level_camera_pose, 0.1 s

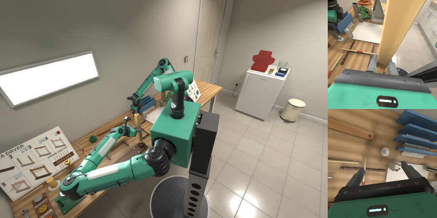R -276 878 1170, -9 94 33, 37 -27 89, 110. L -207 808 848, 57 51 65, 75 1 -66, 28. Base. Camera 1865, -1 59 81, 100 2 0
R431719543491594533537473589110 L448702462557551565575501434028 B500500500

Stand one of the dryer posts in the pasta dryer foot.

L448703462557550565575500434018
